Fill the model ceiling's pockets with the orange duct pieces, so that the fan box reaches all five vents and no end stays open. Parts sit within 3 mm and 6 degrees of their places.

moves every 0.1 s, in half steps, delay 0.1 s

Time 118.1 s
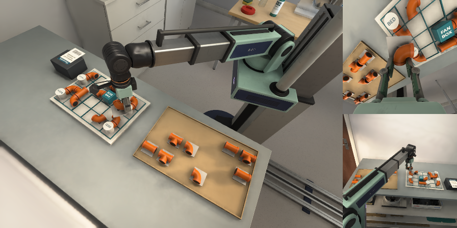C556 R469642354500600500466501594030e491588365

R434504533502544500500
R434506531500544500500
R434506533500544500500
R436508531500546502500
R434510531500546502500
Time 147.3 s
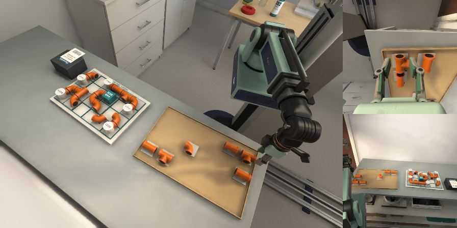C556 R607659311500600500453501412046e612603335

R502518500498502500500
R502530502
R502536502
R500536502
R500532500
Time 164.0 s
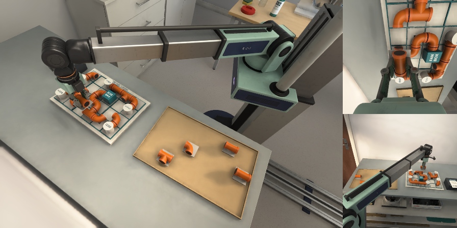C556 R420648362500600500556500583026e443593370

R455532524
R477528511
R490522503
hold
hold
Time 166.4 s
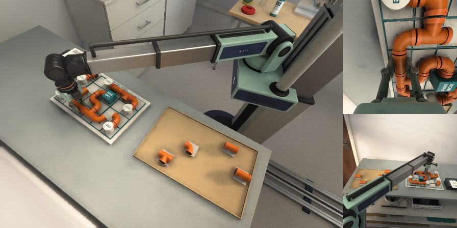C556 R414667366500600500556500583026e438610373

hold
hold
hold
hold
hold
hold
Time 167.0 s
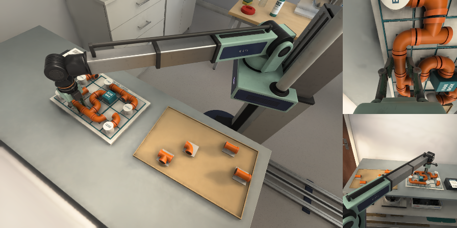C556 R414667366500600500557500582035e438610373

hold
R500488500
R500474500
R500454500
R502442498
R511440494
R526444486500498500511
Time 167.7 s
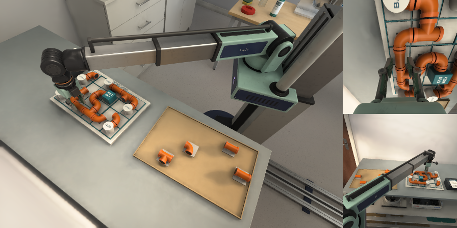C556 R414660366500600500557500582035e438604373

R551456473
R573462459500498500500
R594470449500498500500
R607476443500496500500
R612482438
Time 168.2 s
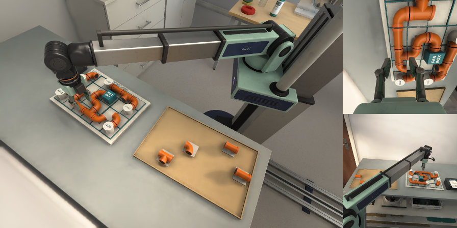C556 R429649357500600500555500583046e455594365

R614486438500496500500
R612488438
R614492438500496500500
R614494438
R614498438500496498500
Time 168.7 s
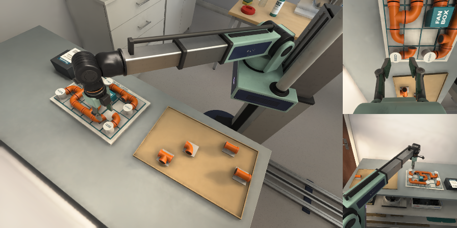C556 R452646345499600500553500585046e475592356

R614500438
R614502438
R614504438500498500500
R614506438500496500500
R614510438
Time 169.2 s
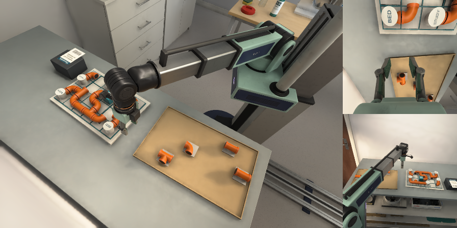C556 R481646329500600500551500586046e504592342

R614514438500496498500
R614518438
R613522440498496498500
R605526443
R592532451
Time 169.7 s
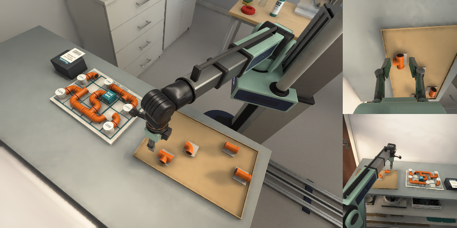C556 R507650315500600500549500587046e527596331

R567536462500498500500
R545538476
R522532487
R509524495
hold
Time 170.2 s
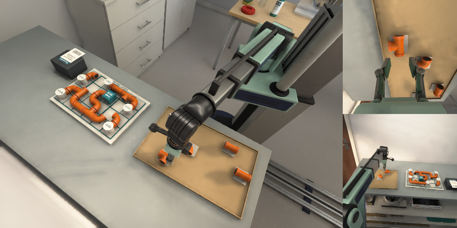C556 R519657309500600500548500588046e536602327

R500506500
hold
hold
hold
R500508500
R500518500
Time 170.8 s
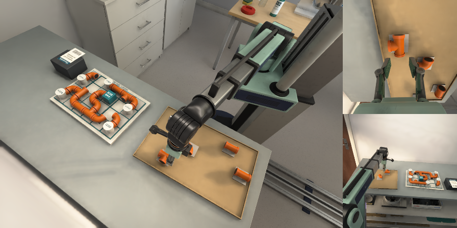C556 R519659308500600500548500588046e536603327

R500528498
R500534498500502500500
R500534498
R500532500
R500524500
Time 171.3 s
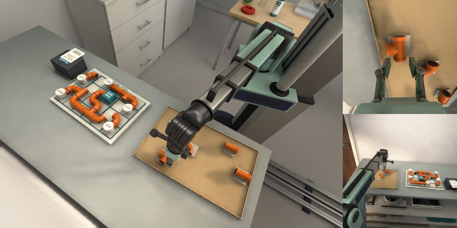C556 R519667308500600500549500587046e536609327

R500516500
R500508500
R500506500
hold
R500502500500500500472
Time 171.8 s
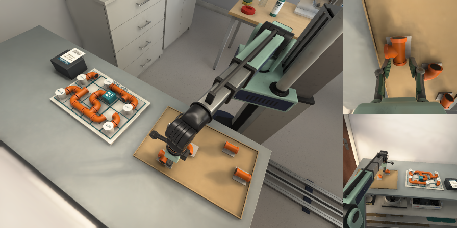C556 R519669308500600500549500587046e536611327

hold
hold
hold
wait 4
R500488500
R500474500
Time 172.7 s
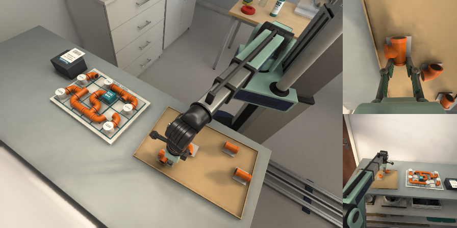C556 R519669308500600500549500587030e536611327

R500452500
R498438502500498500500
R489432510500492500500
R477436521500486500500
R459446536500474500500
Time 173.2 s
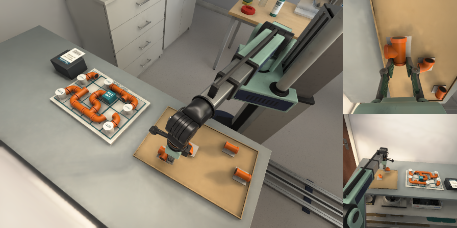C556 R519659309500600500547500588030e535602327

R444456548500466500500
R435466558500460500500
R432472560500458500500
R430478562502456500500
R430484562502456500500
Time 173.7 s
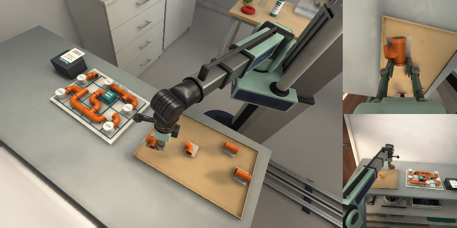C556 R507649319500600499523501597030e525594336

R430488562502456502500
R430488562500456502500
R430490562500456502500
R430494562500456500500
R430496562500456500500
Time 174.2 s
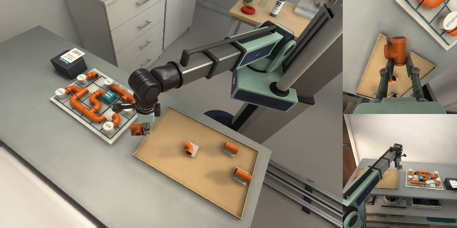C556 R489645335500600500485500599030e508591350

R430498562500454500500
R430500562500454502500
R430502562500456502500
R430504562502456502500
R430506562502456500500
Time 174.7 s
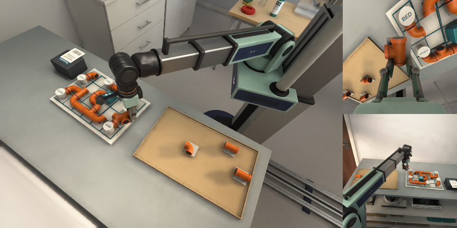C556 R475645348500600499454501589030e496591360

R430508562500456500500
R430512562500456500500
R433516558500458502500
R441520553500462502500
R455526541500472500500
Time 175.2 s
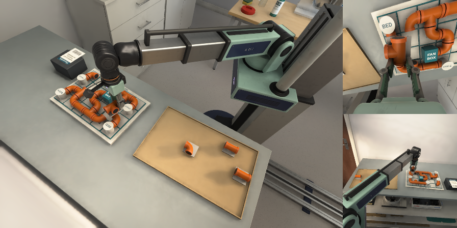C556 R457648363500600500425500566030e479594373

R468530531500480500500
R482526515
R493520507
R498512502
hold
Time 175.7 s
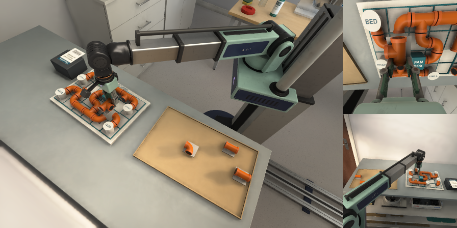C556 R452653368500600500418500557030e475598376

hold
hold
R502508500
R502520500
R500534500
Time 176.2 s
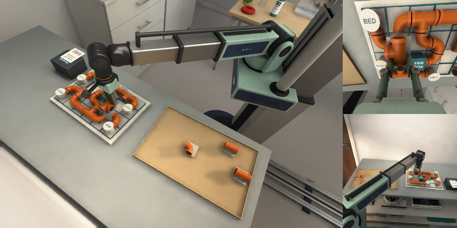C556 R452655368500600500418500557030e475600376

R500542500
R500544500
R500542500
R500532500
R500524500
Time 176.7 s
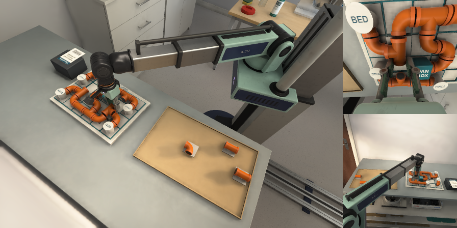C556 R452665368500600500418500557030e475608376

R500516500
R500510500
R500506500
hold
hold
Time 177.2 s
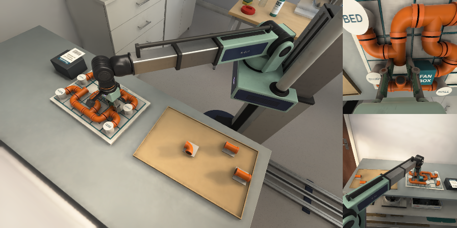C556 R452667368500600500418500557030e475610376

R500500500500498500510
R500500500500498500509
hold
hold
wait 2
R502488502
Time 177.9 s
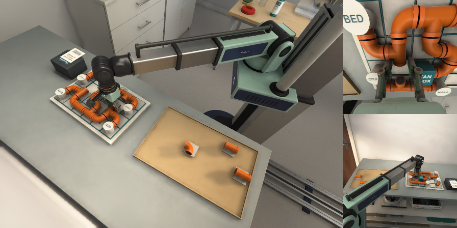C556 R452667368500600500417500556039e475610376

R502474502
R500452502
R502442500
R509442495500498500500
R524448486500492500507
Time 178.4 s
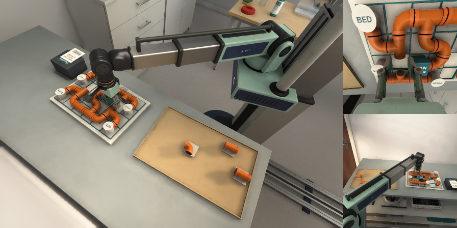C556 R452657368500600500417500556039e476601376

R551458473500482500500
R573464459500474500500
R596470450500468500500
R607476445500464500500
R613480440500460500500
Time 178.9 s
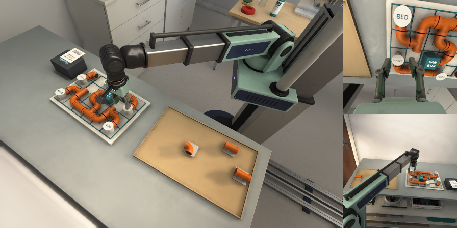C556 R469649359500600500408500538046e492594369

R614484438500460500500
R615490440500460498500
R615492440500460498500
R615492440500460498500
R615494440500460500500
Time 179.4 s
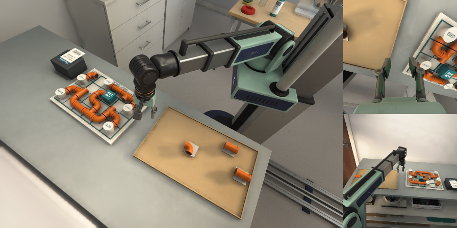C556 R495646345500600500400500507046e516592358

R617496439500460500500
R617496439500460500500
R617498439500460498500
R615500440500460498500
R614502438500460498500
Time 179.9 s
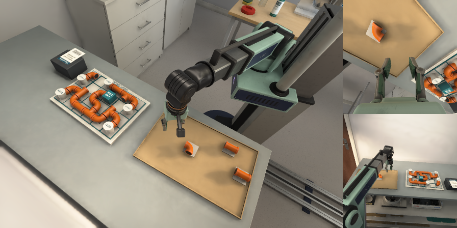C556 R522646331500600501403500476046e540592348

R614502438500460498500
R615504440498460498500
R615506440498460498500
R617508439498460500500
R616510437500460500500
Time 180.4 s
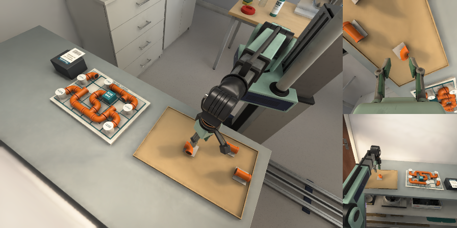C556 R545646318500600500414500449046e558592339

R617512439500460498500
R615512440500460498500
R615516440500460498500
R613520440500462498500
R605526443500464498500
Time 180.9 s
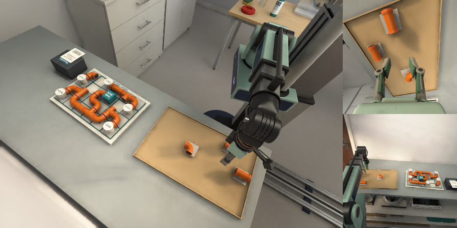C556 R572649305500600501434500425046e580595328

R592530451498468498500
R569536462498474500500
R547536475500482500500
R524532486
R511522494
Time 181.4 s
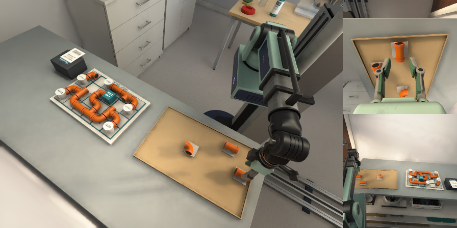C556 R589658295499600501452500412046e597602319

R502512500
hold
hold
hold
R500508500
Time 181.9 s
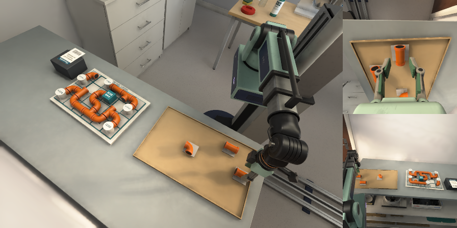C556 R590659295500600500452500412046e597603319

R500518500
R500530500
R498536500
R498536500
R500532500
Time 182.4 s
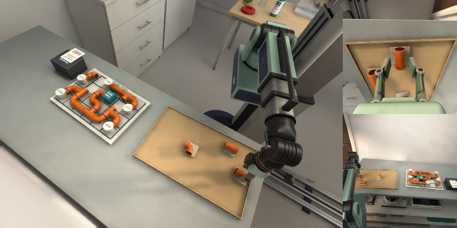C556 R590664295500600500452500412046e597607319

R500524500
R500514500
R500508500
hold
R500502500
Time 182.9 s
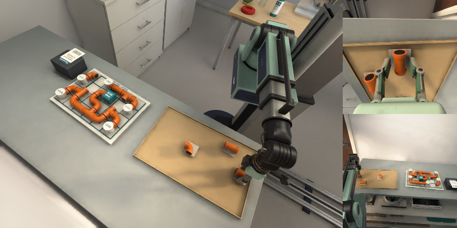C556 R590669295500600500452500412046e597611319

R500502500500500500472
hold
hold
hold
hold
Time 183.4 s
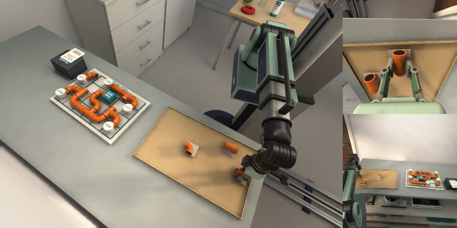C556 R590669295500600500452500412026e597611319

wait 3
R500488500
R500474500
R500452500
R498438500
R487432508500506498500
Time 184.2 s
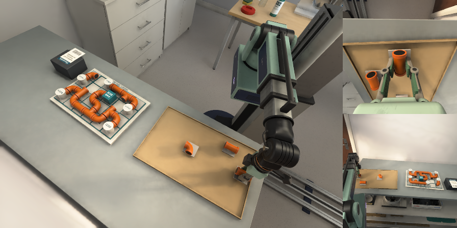C556 R590665295500600500452500412026e597608319

R470436518500512498500
R444444532500520500500
R422450545500528500500
R405460556500534500500
R396466563500536500500
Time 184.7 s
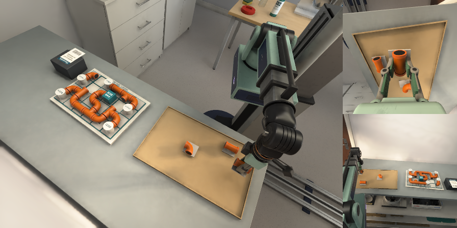C556 R581651300500600500442500418026e589596324

R392474564500538502500
R390478564500540502500
R390482566502540502500
R390484566502540502500
R390488566502540502500
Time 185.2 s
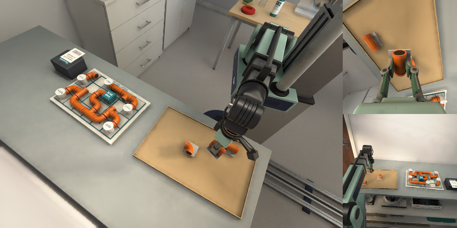C556 R554644316501600500419500442026e565591338

R388490564500540502500
R388492564500540500500
R388494566500538500500
R390496566500538502500
R390496566502540502500
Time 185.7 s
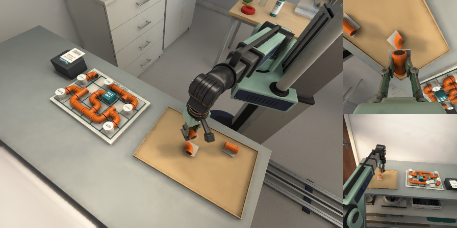C556 R529642331501600499405501470026e543589350

R390498566502540502500
R388500566502540500500
R388502566500540500500
R388502564500540502500
R388504564500540502500
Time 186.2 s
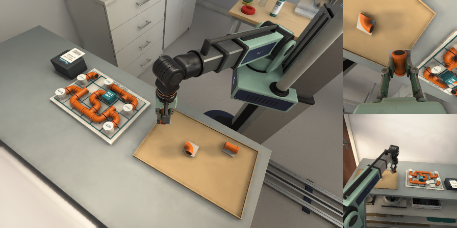C556 R503642346501600500400501501026e521589361

R390506564500540502500
R390508566500540500500
R390512566502538500500
R390516566502538502500
R390520564502538502500
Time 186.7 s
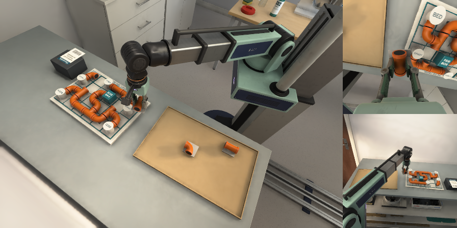C556 R480644359501600499404501529026e502590370

R399522559500536502500
R410526553500532500500
R433532540500524500500
R453536527500518500500
R476530514
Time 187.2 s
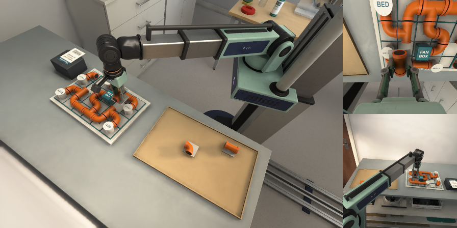C556 R458650372501600500416501554026e480596381

R491522505
hold
hold
hold
hold
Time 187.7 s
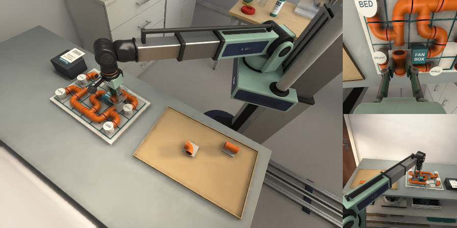C556 R456654374500600500417500556026e479598382

hold
R502510500
R502522502
R502536502
R500542502
R500544500
R500542500
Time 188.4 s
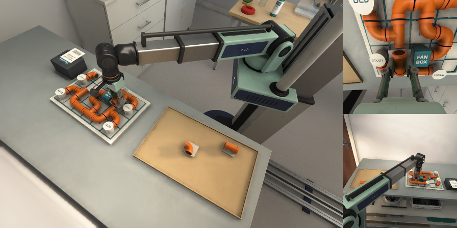C556 R456660374500600500417500556026e479605382

R500532500
R500524500
R500516500
R500512500
hold
